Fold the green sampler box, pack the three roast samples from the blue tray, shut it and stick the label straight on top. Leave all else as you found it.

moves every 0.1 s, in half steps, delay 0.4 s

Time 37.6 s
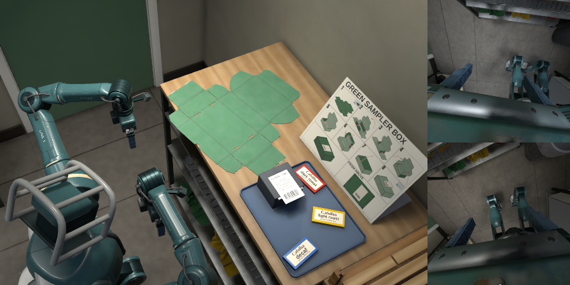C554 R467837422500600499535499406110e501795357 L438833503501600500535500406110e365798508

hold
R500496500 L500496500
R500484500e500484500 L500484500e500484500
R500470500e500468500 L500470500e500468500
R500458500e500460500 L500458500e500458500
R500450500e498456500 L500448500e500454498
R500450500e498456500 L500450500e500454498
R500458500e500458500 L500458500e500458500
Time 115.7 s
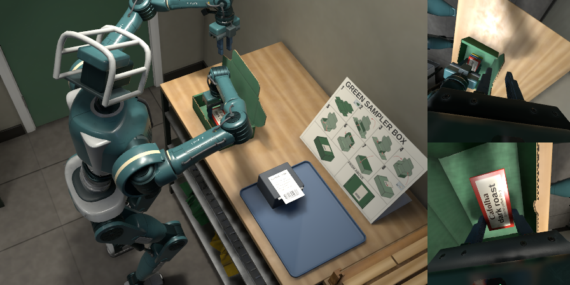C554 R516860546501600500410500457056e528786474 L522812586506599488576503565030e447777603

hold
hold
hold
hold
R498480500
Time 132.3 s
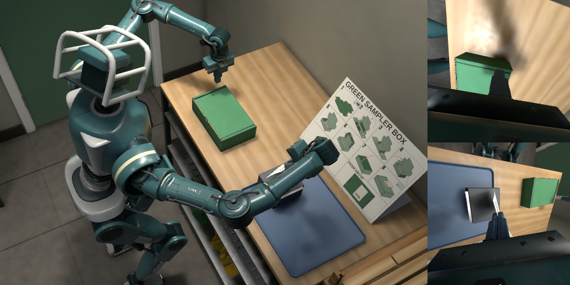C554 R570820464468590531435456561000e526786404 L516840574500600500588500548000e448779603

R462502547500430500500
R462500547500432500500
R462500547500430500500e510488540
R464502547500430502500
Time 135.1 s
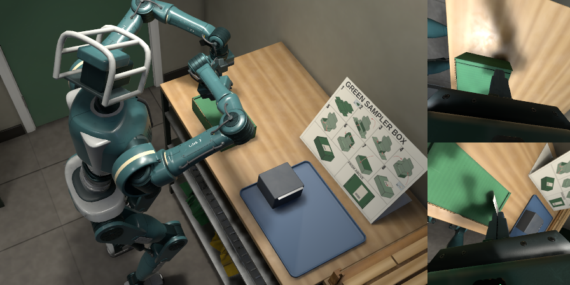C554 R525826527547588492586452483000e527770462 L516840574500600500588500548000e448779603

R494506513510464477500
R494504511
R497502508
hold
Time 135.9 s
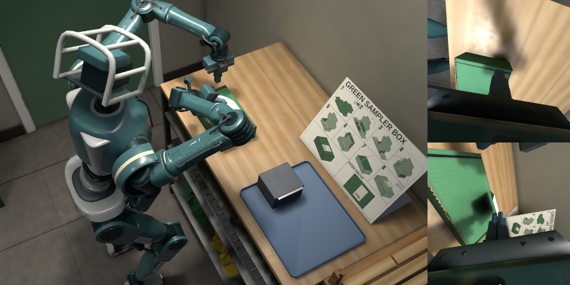C554 R521830535572557540550418528000e526768460 L516840574500600500588500548000e448779603

R491536492 L548504415
R483536489 L548506415
R480538489 L543512420
R481542491 L538520427
R485548494 L532528442
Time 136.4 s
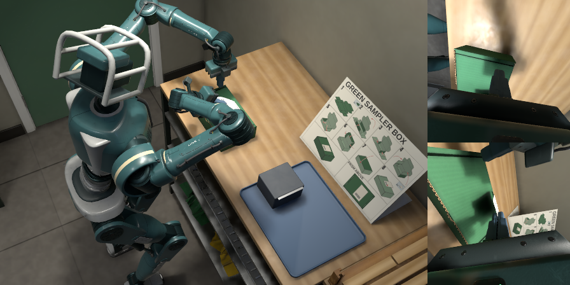C554 R521833535572557539550418528000e527769461 L520840567500600500588500548000e453779599

R489544494 L520534461
R494528497 L511532480e515510482
R498508500500500500510 L503526494
R498500500 L500514500
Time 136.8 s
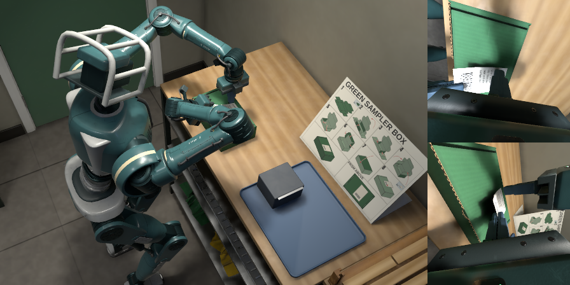C554 R517841532572557540550418528000e527773466 L530843549500600500588500548000e466781587

R494496497
R476482486
R458466473500500502530 L500510502
R465458456500500500500 L496494499
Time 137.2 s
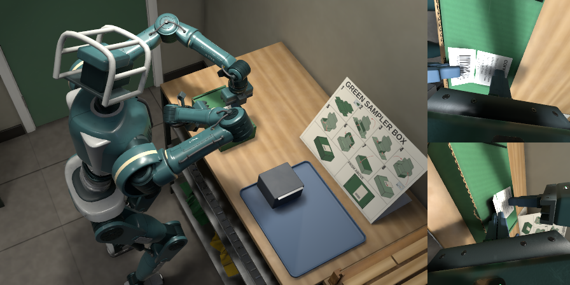C554 R516847532572557539550418528000e527777470 L533848543500600500587500548000e470784582

R482458438500500502500 L486482496
R497470445497500504500 L466484482
R502486472 L450498474
R503498494 L464504482
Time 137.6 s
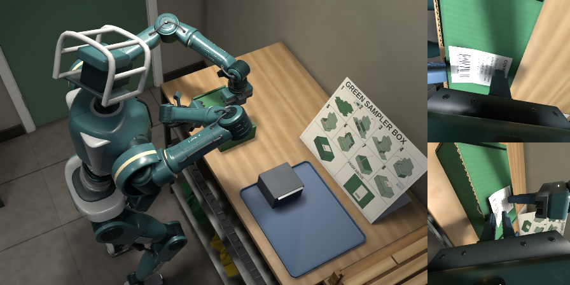C554 R511843529572557539550418528019e526775470 L533849543501600500587499548000e470784582

L488502496
hold
hold
R516492478503516517500 L500514500
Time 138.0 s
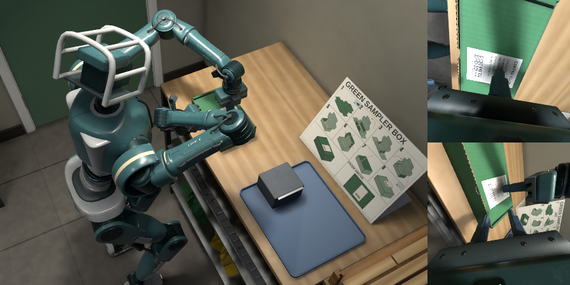C554 R509837518571559539551419529040e527770462 L526847539501600500588499548000e467781585

R532486452507530533500 L498526498500500502500
R538484441510536540500 L500518498
R538482441510536540500 L500508498
R539482444508536540500 L497496495
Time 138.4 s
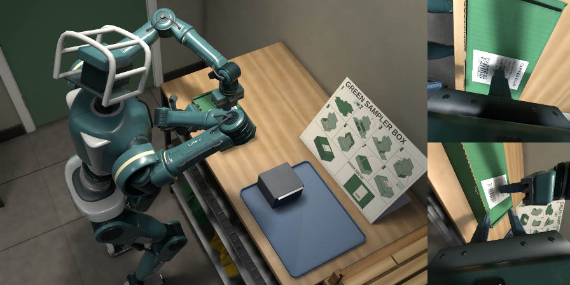C554 R509837518571559539551419529040e527770462 L525847539500600500588499548000e467781585

R537484445508534540500 L489482492
R535484447508534540500 L466484482
R532484450508536538500 L450500474
R530486454508536540500 L463516480
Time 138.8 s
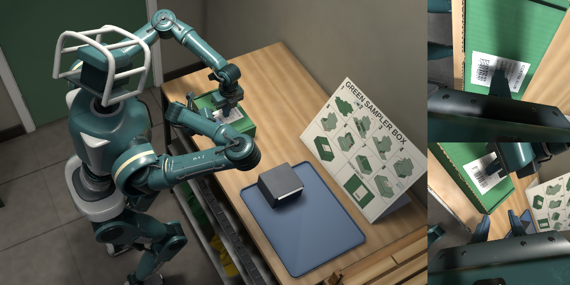C554 R516834507560576526577436508040e531772438 L525849539500600500587500549000e467782585

R524490461506532535500 L487524494
R516494478502520523500 L498518500
hold
R502502500500502500500
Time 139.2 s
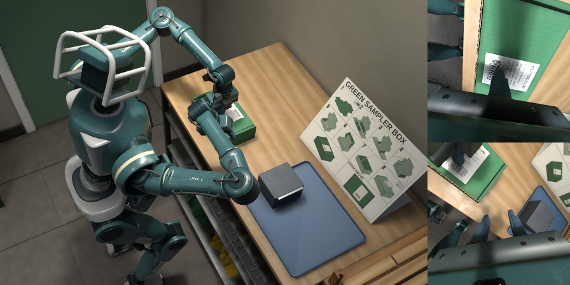C554 R524830495540590517591463481040e529778415 L518847535500600500588500548000e466780586

hold
hold
hold
hold
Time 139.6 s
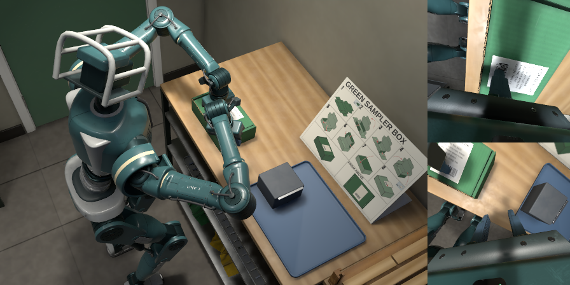C554 R527828490526595515592480466040e527782408 L517849534500600500588500548000e465780587

hold
R502500502
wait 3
L500468502e492478499
L496426510500500502540
L484416534
L468434562500500500500
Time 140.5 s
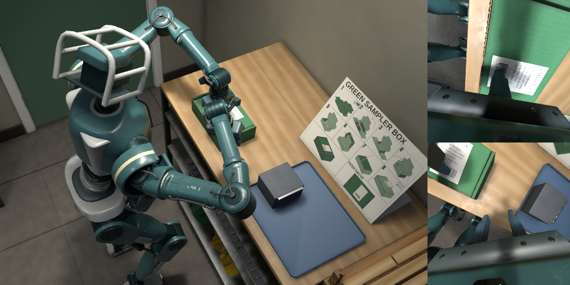C554 R527829490527595515592479466040e527782408 L517849534500600500588500548000e465780587

L459458577
L455476580
L460484571
L468488558e450496533
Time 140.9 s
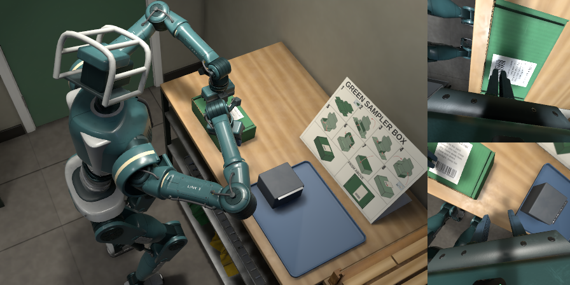C554 R528829490527595515592480466040e527782408 L515837537500600500588500548009e461774589

L482494534
L494498511
hold
hold
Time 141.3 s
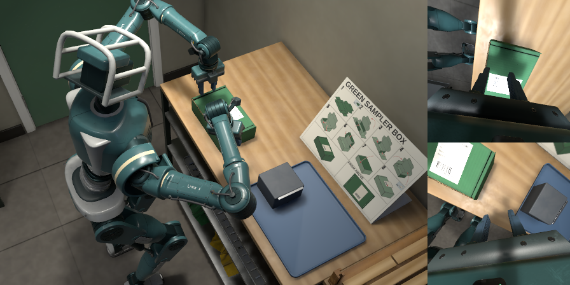C554 R527829490527595515592480466040e527782408 L506830554500600500588500548040e447773601

hold
hold
hold
hold
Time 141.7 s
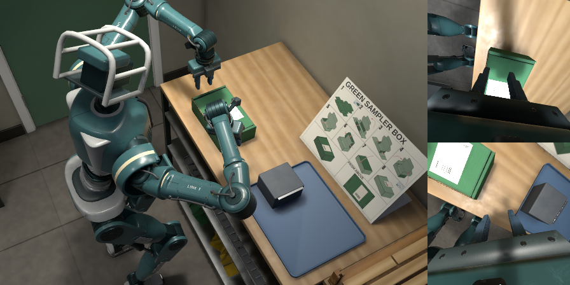C554 R528829490527595515592480466040e527782408 L503829558500600500588501548040e443772603

hold
hold
hold
hold
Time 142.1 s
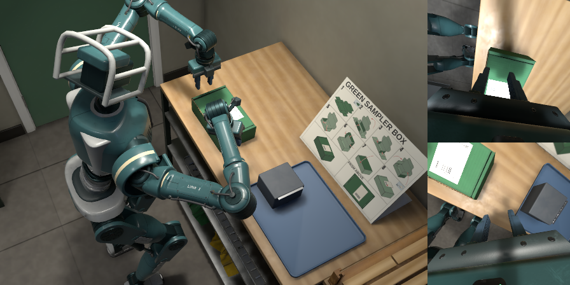C554 R528829490527595515592480466040e527782408 L503829558500600500587500548040e443772603

hold
hold
hold
hold
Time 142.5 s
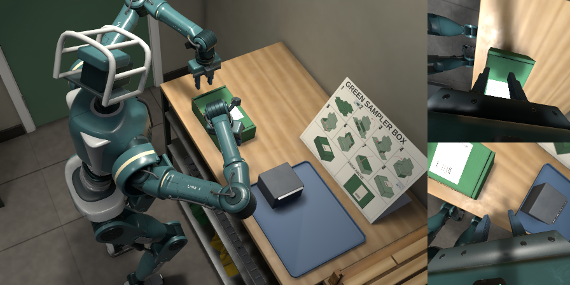C554 R528829490527595515592480466040e527782408 L503829558500600500587500548040e443772603

done
